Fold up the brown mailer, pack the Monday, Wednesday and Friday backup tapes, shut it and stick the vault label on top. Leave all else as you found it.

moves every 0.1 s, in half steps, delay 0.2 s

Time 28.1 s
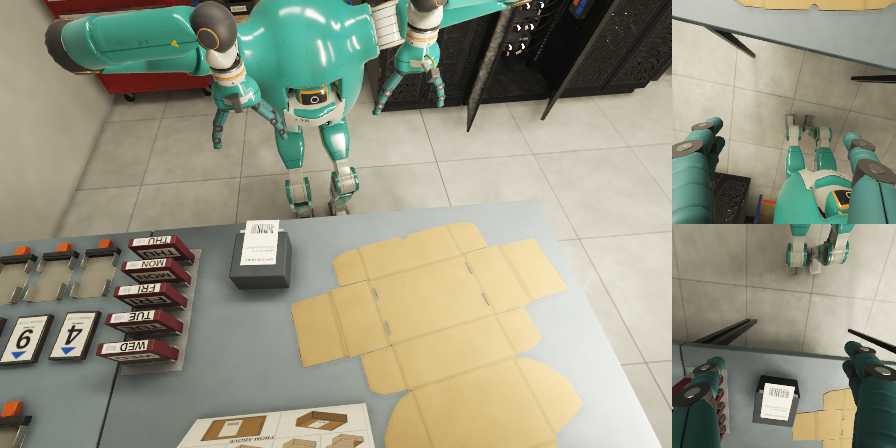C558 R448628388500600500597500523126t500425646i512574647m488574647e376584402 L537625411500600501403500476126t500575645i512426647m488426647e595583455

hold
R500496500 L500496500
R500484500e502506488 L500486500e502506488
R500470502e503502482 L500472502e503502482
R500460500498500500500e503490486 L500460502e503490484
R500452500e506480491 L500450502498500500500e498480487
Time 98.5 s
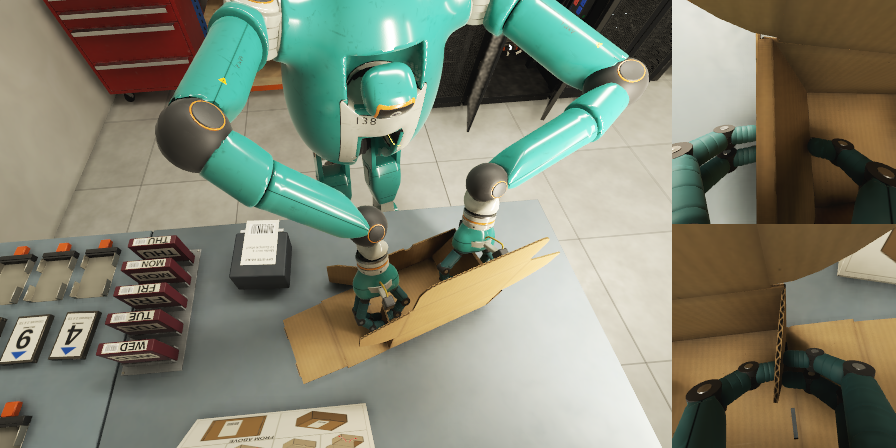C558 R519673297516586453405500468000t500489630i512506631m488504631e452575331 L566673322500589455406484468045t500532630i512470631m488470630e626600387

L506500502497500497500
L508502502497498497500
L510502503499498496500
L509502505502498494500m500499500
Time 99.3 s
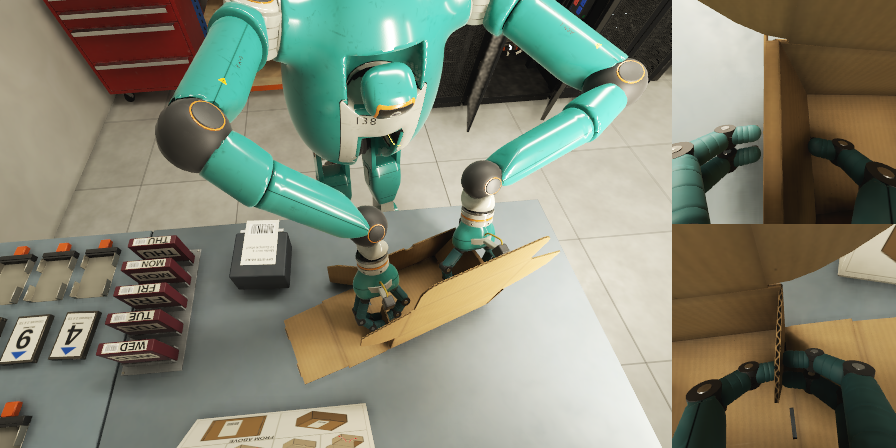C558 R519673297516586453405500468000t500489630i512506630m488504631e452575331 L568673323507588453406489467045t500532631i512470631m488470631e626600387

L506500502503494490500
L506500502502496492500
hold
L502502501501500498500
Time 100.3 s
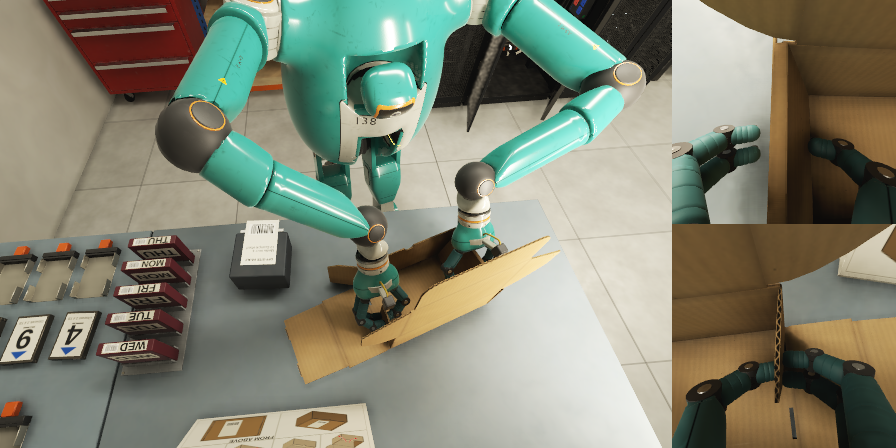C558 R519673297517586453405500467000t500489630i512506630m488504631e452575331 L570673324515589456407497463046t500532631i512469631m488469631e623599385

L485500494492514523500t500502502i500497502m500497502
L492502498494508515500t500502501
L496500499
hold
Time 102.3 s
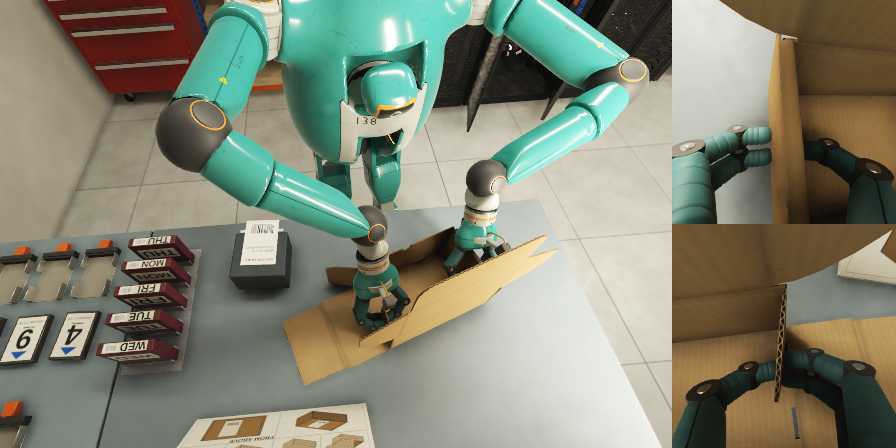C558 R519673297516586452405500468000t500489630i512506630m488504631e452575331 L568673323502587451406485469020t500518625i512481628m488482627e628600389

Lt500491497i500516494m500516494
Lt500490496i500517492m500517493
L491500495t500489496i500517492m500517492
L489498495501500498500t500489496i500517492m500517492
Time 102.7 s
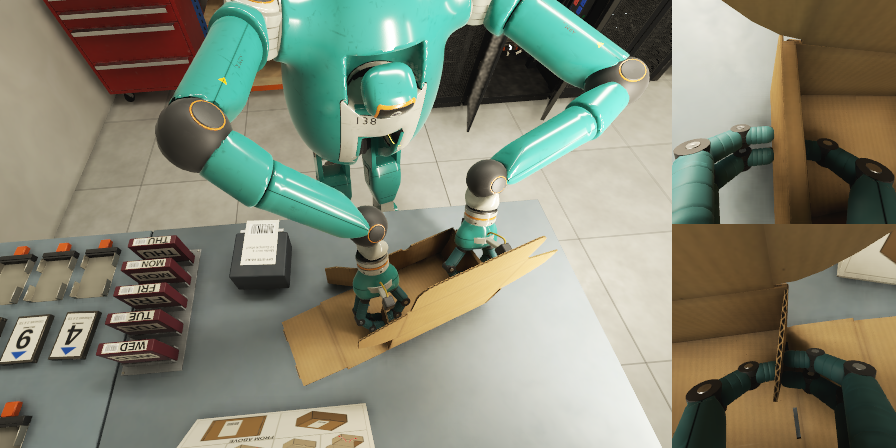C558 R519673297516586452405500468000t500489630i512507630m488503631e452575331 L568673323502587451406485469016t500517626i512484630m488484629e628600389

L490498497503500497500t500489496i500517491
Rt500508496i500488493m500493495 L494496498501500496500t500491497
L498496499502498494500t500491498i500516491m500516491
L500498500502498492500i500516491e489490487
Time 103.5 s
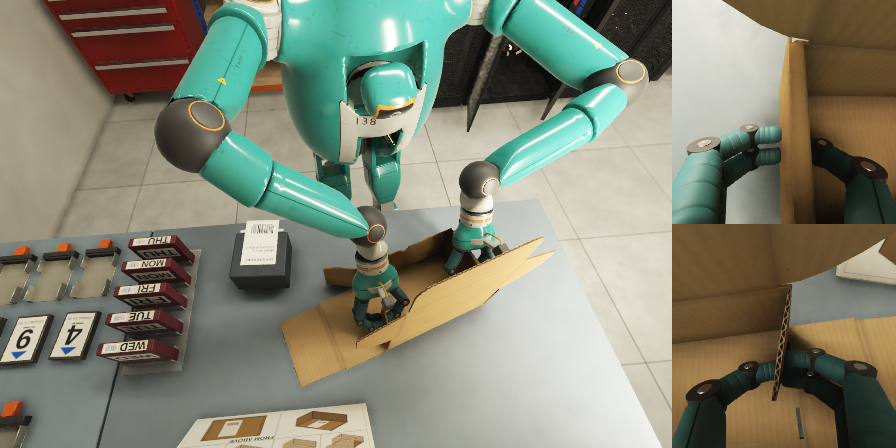C558 R519673297516586452405500468000t500489630i512507630m488503631e452575331 L569673324510588455407493464005t500513627i512491630m488491630e625599386

L502498499502498494500
hold
hold
hold
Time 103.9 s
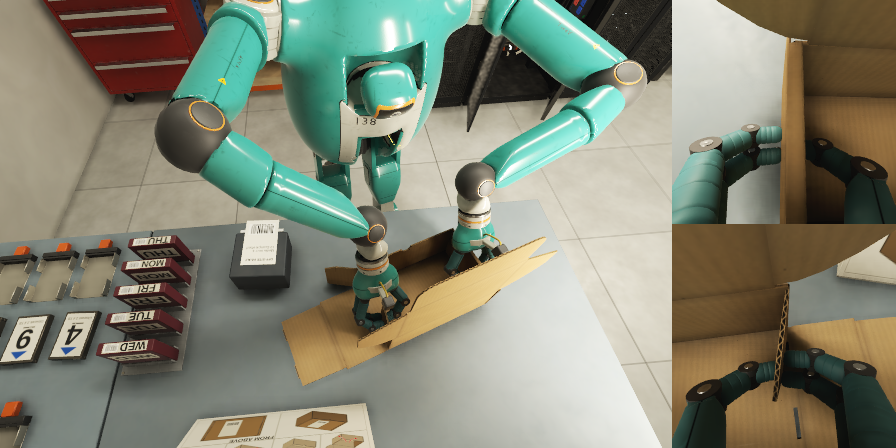C558 R519673297516586452405500468000t500489630i512507630m488503631e452575331 L570673324515589457407497462004t500513628i512492630m488492630e623599384

hold
L500498500
hold
Lt500488495i500516488m500515489
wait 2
L498508499501500496500t500490496i500514489m500514490
L496516499502498494500t500493499i500512491m500511492
L496522499504496495500t500496500i500511492m500510493
L496528499504498495500t500497501i500509493m500509494
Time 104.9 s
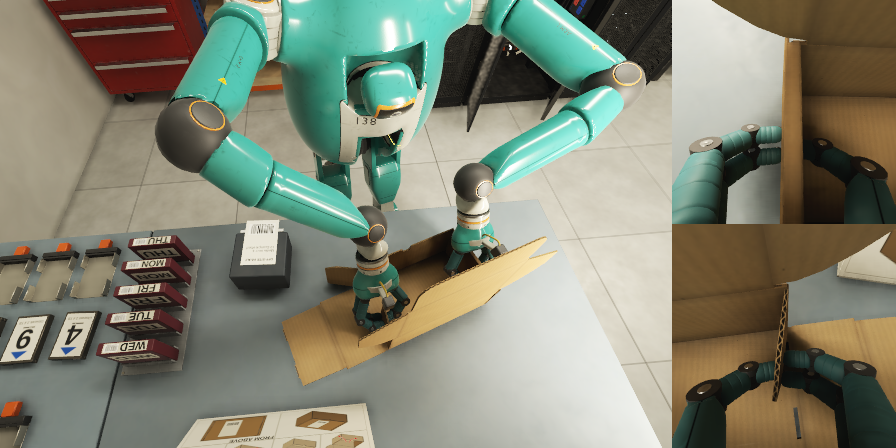C558 R519673297516586452405500468000t500489630i512507630m488504631e452575331 L570673324517589457408499462004t500513628i512492630m488492630e622599384

L494534500504498493500i500508495m500507496
L492536500504498493500t500494496i500504500m500504500
L492536500504498495500
Lt500495496m500503500
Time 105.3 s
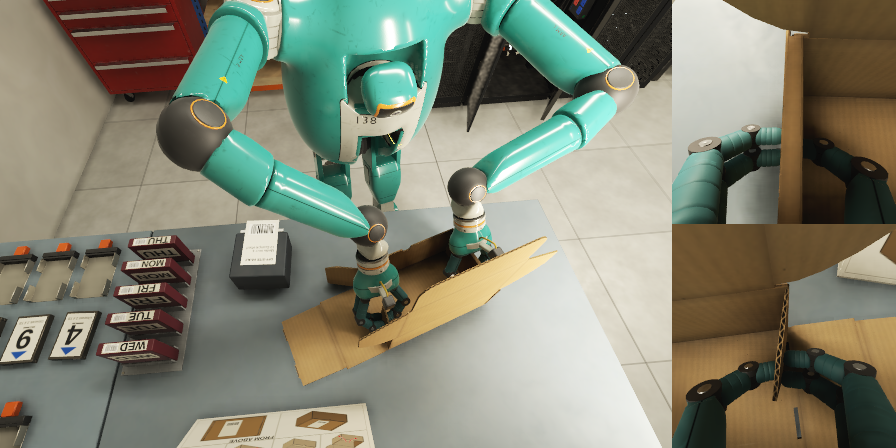C558 R519673297516586452405500468000t500489630i512507630m488504631e452575331 L571675324522588459409504459005t500515630i512493627m488493628e620600382

Li500504499
Lt500496498
hold
Rm500492494
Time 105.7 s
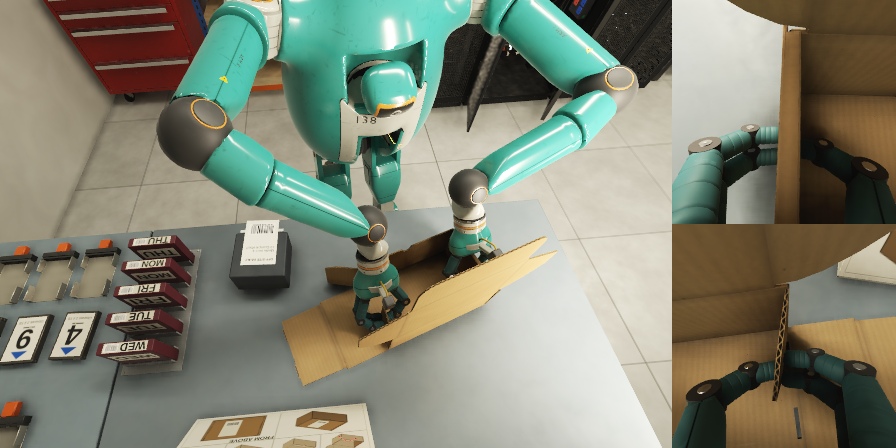C558 R519673297516586452405500468000t500489630i512507630m488504631e453575331 L570675324520589460408503460005t500514628i512491629m488492629e619600382

Rt500506497i500492496m500494496 L494530500t500495497i500505498m500505498
Rt500502499i500497499m500498499 L494526498t500491495i500509496m500508496
R501502502t500499500i500501500m500501500 L494520498t500489493i500510495m500510495
Rt500498500i500502500m500502500 L494514498t500488493i500512495m500511495
R499498498t500496500i500503500m500504500 L494510498
R499494496t500495500i500504500m500505500 L494508498
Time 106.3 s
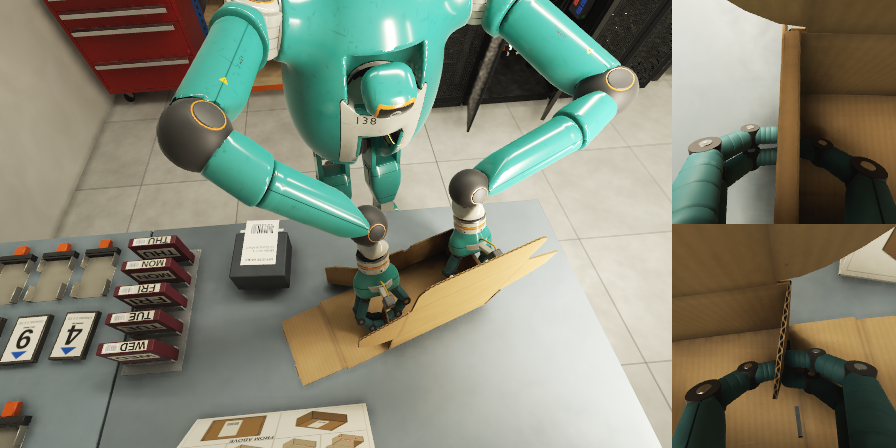C558 R519673298516587453405500467001t500488631i512508631m488504631e452575331 L570675324520590461408503460004t500513628i512491630m488492629e620600382

R499492498t500489500i500512500m500516500 Lm500511494
R496476499506498500500t500483499i500519500m500518499
R494454498511494499500t500485500i500518500m500520499 L498510501499498496500
R490432497518490497500t500491500
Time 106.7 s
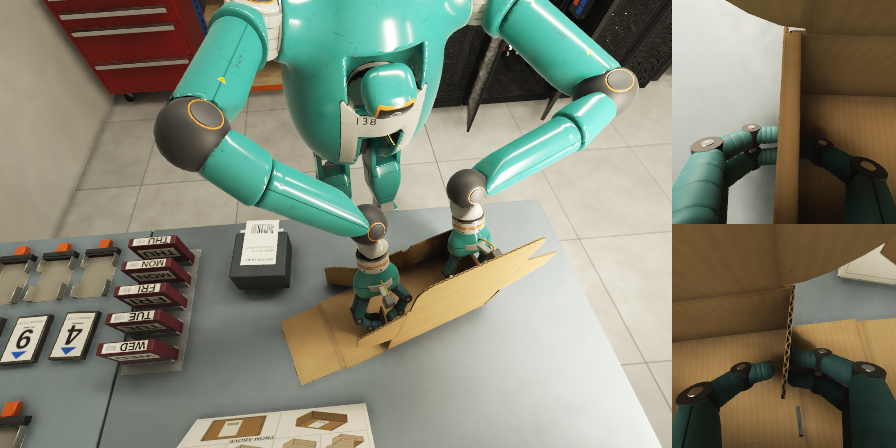C558 R519672298517587453406500467018t500480631i512515631m488514631e452574331 L570675324522589460409504459004t500513629i512492630m488493630e619600381

R487424503522494496500e470432519
R484436514523520494500e477446516
R480458526523546494500e485468510
R479482531521560493500t500501499e495486505
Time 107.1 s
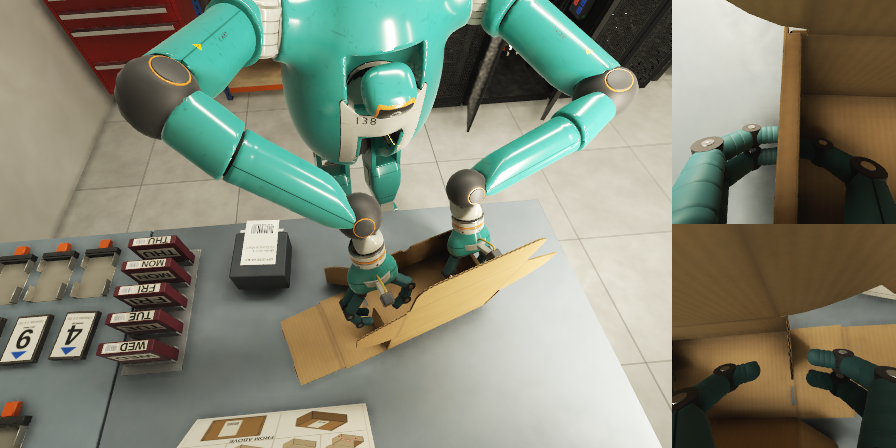C558 R517656298521591465407507465045t500468630i512530631m488530630e446562334 L570675324522589460409504459004t500514629i512492631m488493630e619600381

R481494530518564495500e501492502
R483502531516566494500e504498499
R481504532516568496500e504500499
R479504529516566496500e502500501
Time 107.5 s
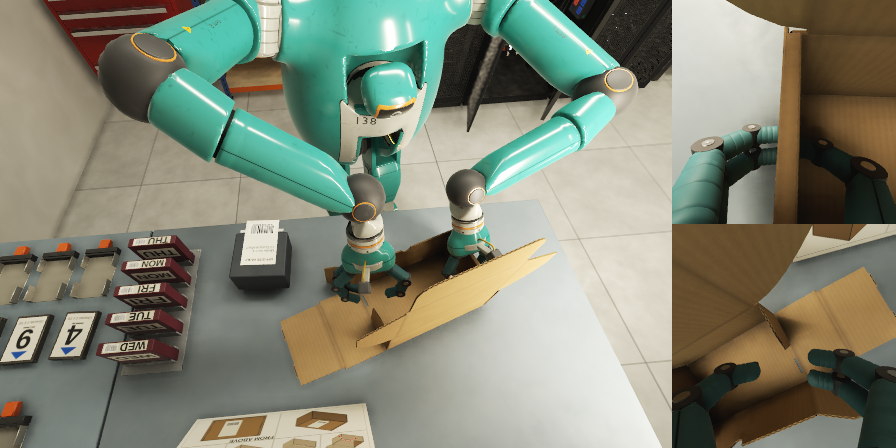C558 R513652305511595471402515510045t500469629i512531631m488530630e444557335 L570675324522589461409504459004t500514629i512492631m488493630e619600381

R482500528516566494500e499498502
R481504530516566494500e496500499
R481504532516566496500e494500500
R481502530516566496500e491500502
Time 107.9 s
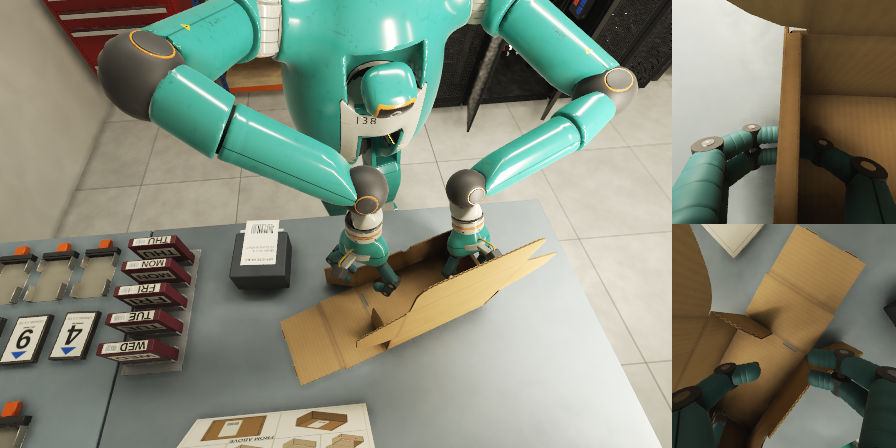C558 R508653312502598479420514558045t500469629i512531631m488530630e444557336 L570675324522589460409504459004t500514629i512492631m488493630e619600381

R480498528516568494500e486498504
R479504529516566494500
R480502528516562496500
R483502524513552497500
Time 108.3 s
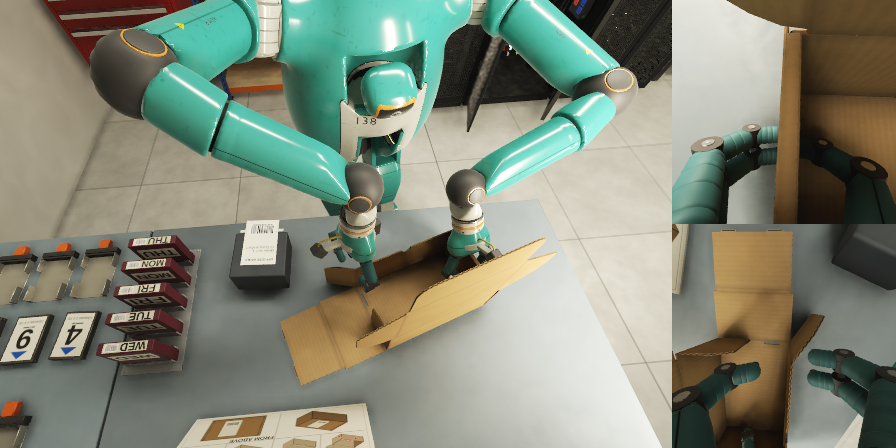C558 R504653319499600491458508590045t500469629i512531631m488530630e442556336 L570675324522589461409504459004t500514629i512492630m488493630e619600381

R487502517509538496500
R493502509505520497500
hold
hold
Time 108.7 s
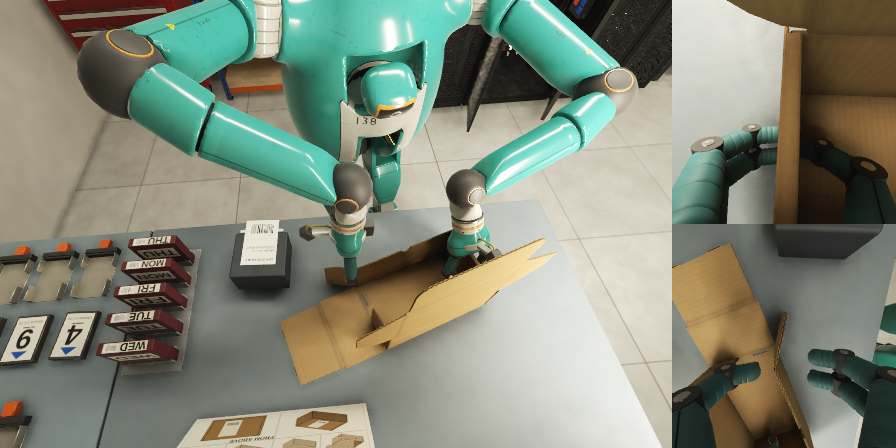C558 R501653324500600499491501600045t500469629i512531631m488530630e438557337 L570675324522589461409504459004t500514629i512492630m488493630e619600381

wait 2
R491510493500488500500
R482524489500476500500 L498512501
R486550492500482500500
R495574496
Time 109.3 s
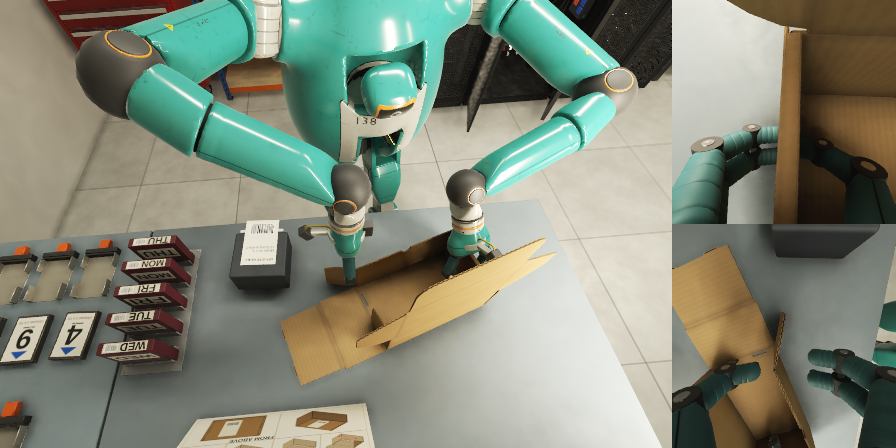C558 R500654323500600499489501599045t500469629i512531631m488530630e437558337 L570675324522589461409504459004t500514629i512492630m488493630e619600381

R501586498e526546482
R501584496500494500500
R501562488500474500500
R502538480500450500500
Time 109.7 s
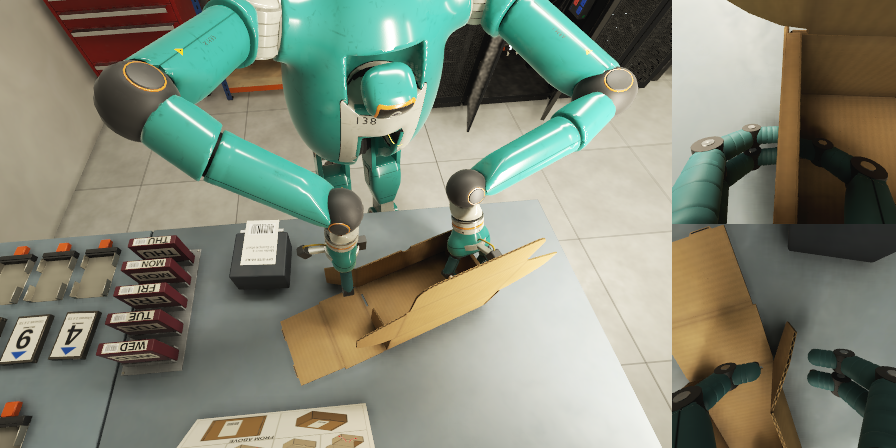C558 R498668322500600500481500598045t500469629i512531631m488530630e439566334 L570675324522589461409504459004t500514629i512492630m488493630e619600381

R504516472500430500500
R505504468500420500500
R508500471501416498500
R512500479501416498500e513504497
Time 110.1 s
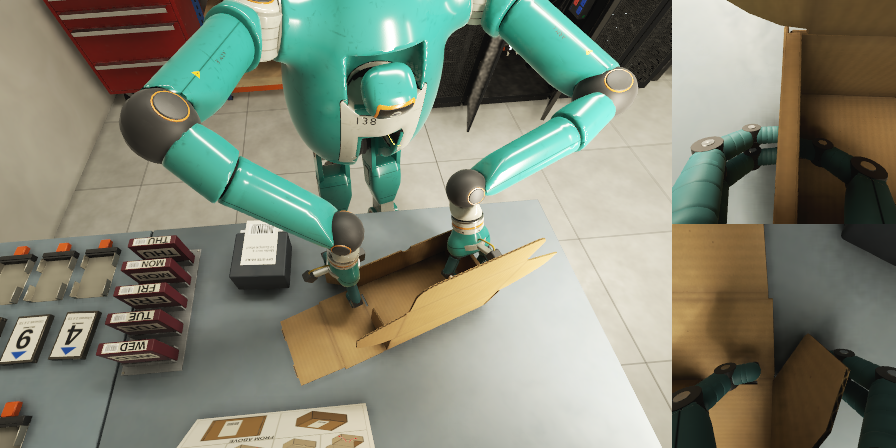C558 R499677319499600500450500586045t500469629i512531631m488530630e442572333 L570675324522589461409504459004t500514629i512492630m488493630e619600381

R518502480500416500500i500499500
R527500477500416500500
R539502478500416500500
R553500482501418498500
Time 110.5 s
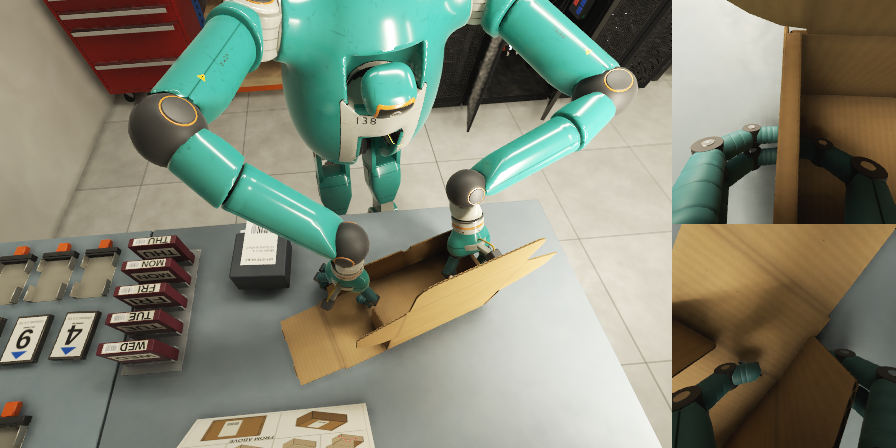C558 R501677313500600500409500541045t500469629i512531631m488530630e445574332 L570675324522589461409504459004t500514629i512492630m488493630e619600381

R564502495501426498500
R568502511500436500500
R563500528498456499500i500498499
R553500540498476499500m500499500
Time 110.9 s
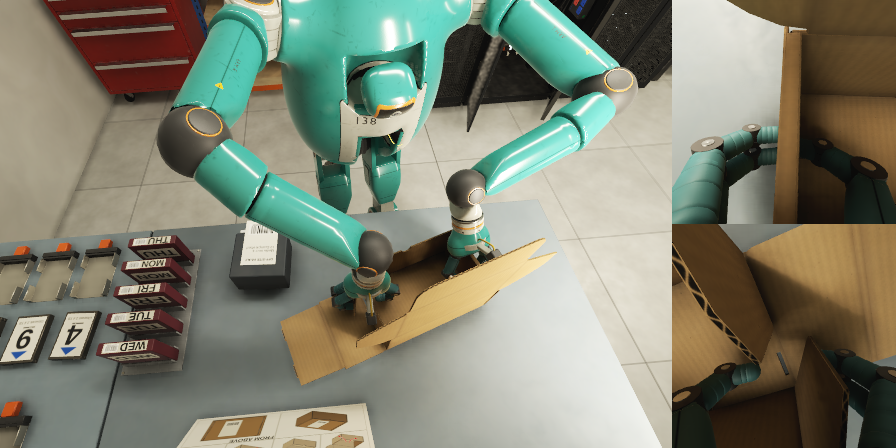C558 R512677310500600500401500483045t500469629i512531631m488530630e453578331 L570675324522589461409504459004t500514629i512492630m488493630e619600381

R538500542500490500500i500500499e531492500
R522500539i500501500m500497499
R508500523m500496499
hold
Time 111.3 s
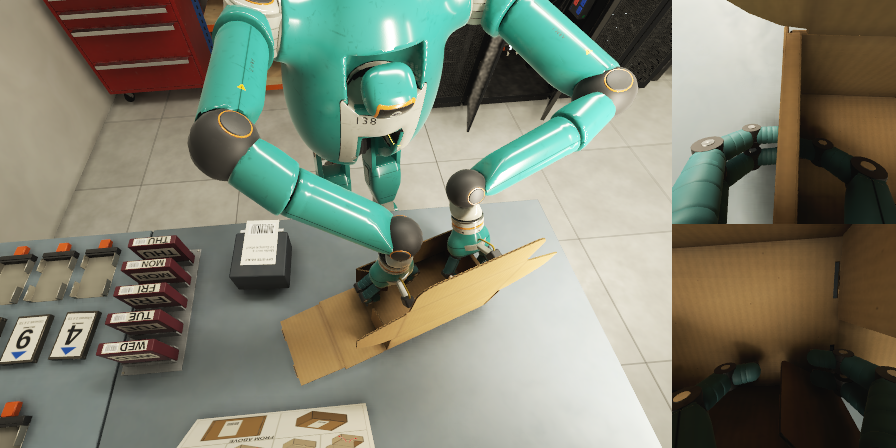C558 R523677318500600499408500461046t500469629i512530630m488533631e462578331 L570675324522589461409504459004t500514629i512492630m488493630e619600381

R499502502m500497500
Rm500497500
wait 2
R509494484496500486500 L499516502
R517482468493500475500
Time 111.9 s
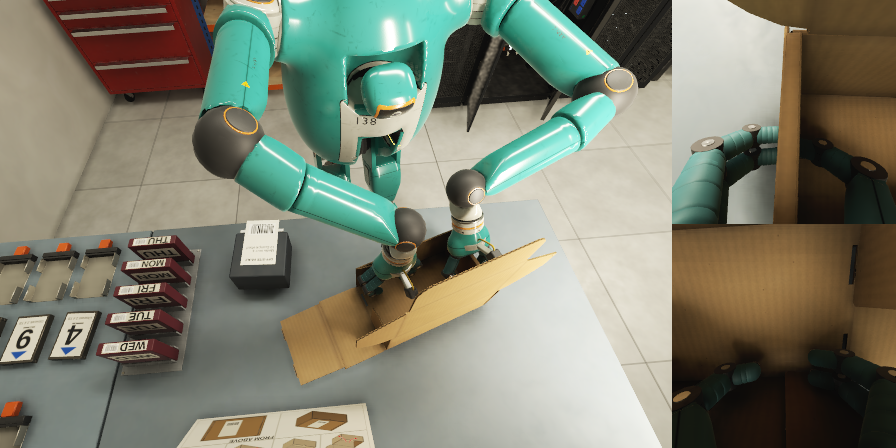C558 R524677321500600500408500461045t500469629i512531630m488531631e463578331 L570675324522589461409504459004t500514629i512492630m488493630e619600381

R514454465490500476500 L499518502
R513426470489498480500 L499520502
R509410476490498483500
R494412476491500487500
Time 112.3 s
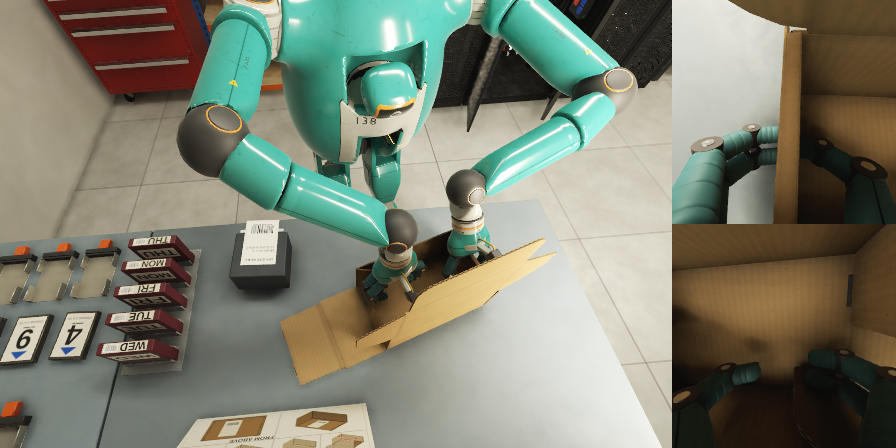C558 R527672316513599495409510461044t500469629i512531630m488529631e457576331 L570675324522589461409504459004t500514629i512492630m488493630e619600381

R456432463496500493500m500501499e440460514
R419460450501500496500m500501500e422476518
R392484442504500499500m500502500e413494521
R381498442506500502500e417506522 L499520502
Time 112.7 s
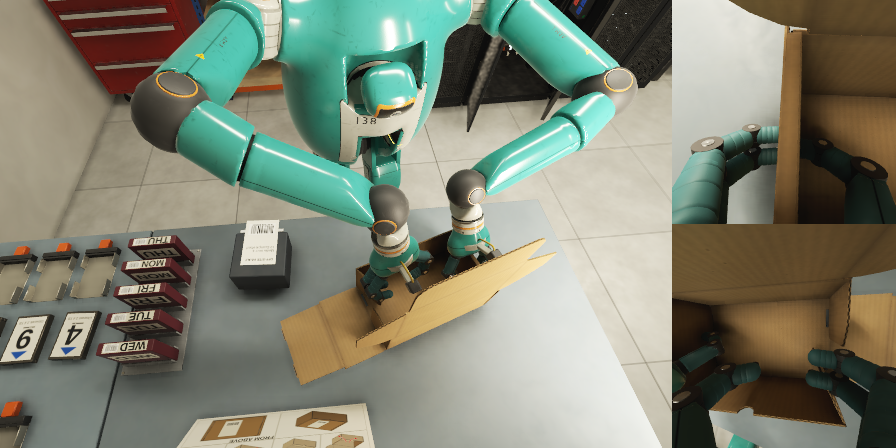C558 R525654310523597489410516459044t500469629i512531630m488529630e446566333 L570675324522589460409504459004t500514629i512492630m488493630e619600381

R383506444505500504500e429510522
R388518448507500504500e445516518
R401542453509500507500e468528510
R416564460510500509500e492540500
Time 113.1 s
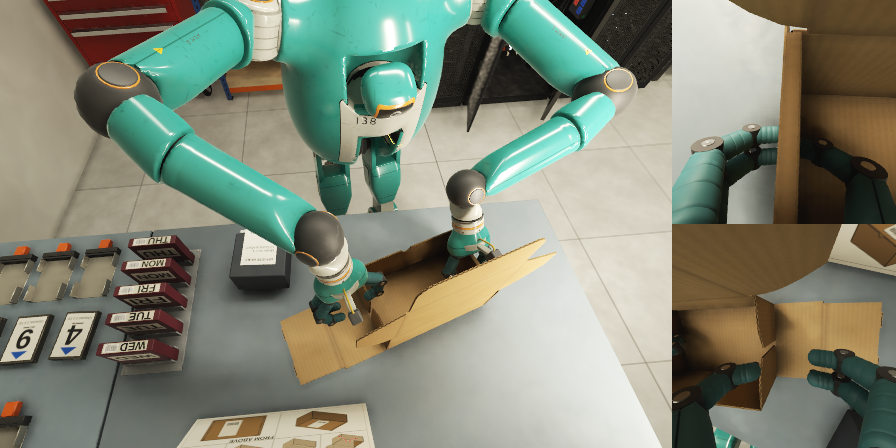C558 R501653298522597492410517460045t500469629i512531630m488530630e429567337 L570675324522589461409504459004t500514629i512492630m488493630e619600381

R427578465511500512500e507548491
R436582469511500512500e516550488
R453572476510500509500
R466556480505500505500
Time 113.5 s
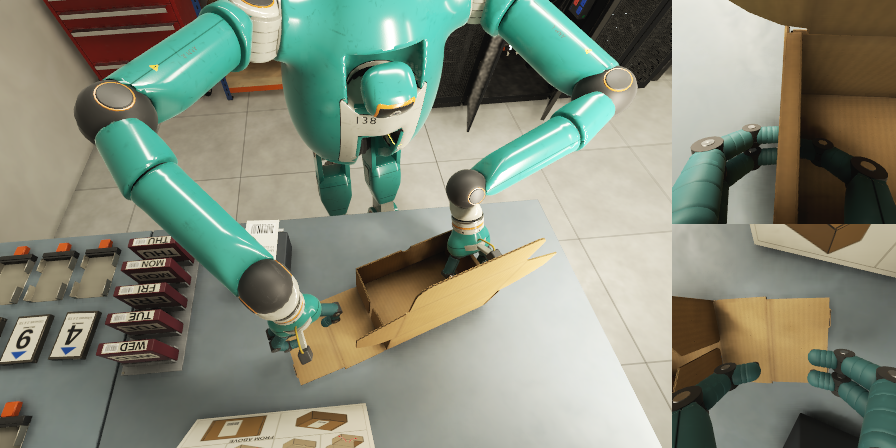C558 R481664289517599499409515461045t500469629i512531630m488530630e425574338 L570675324522589461409504459004t500514629i512492630m488493630e619600381

R482540489
R495530496
R501524498
R501522498
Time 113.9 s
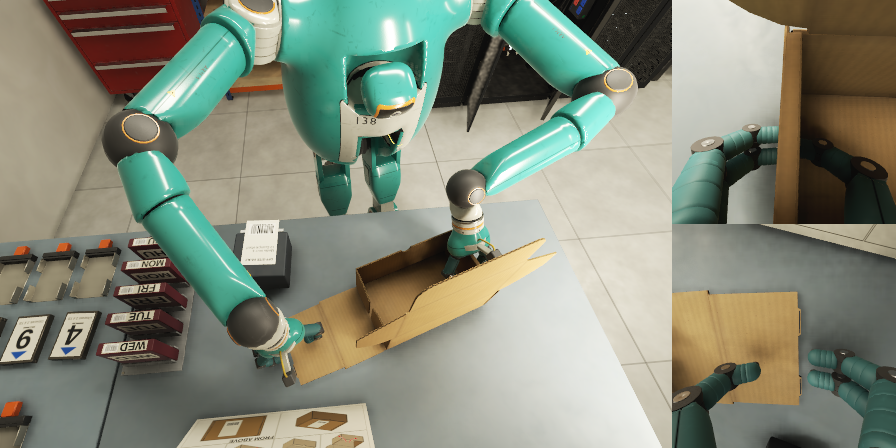C558 R473677286512599504409513462045t500469629i512531630m488530630e428583336 L570675324522589461409504459004t500514629i512492630m488493630e619600381

R501514498i500500501
R502512501502500501500
Rm500502502
hold
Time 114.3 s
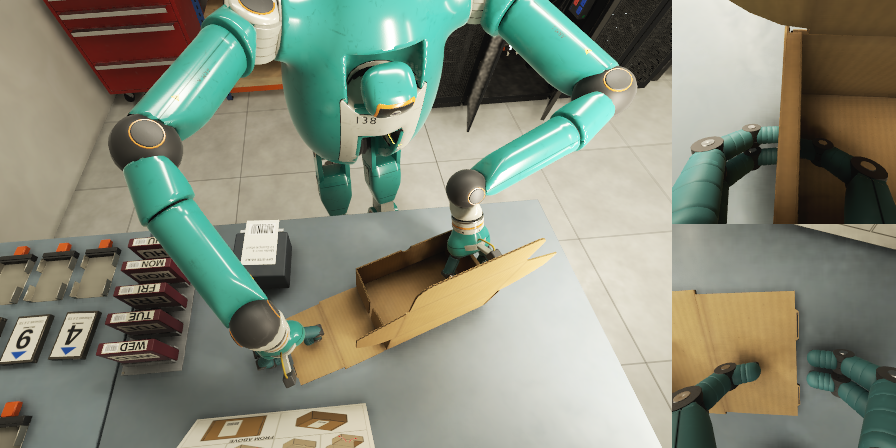C558 R473680286512599503408512462044t500469629i512530629m488529629e429585336 L570675324522589460409504459004t500514629i512492630m488493630e618600381

Ri500502503m500502503
hold
hold
R515508506i500502503m500503503
R530506513
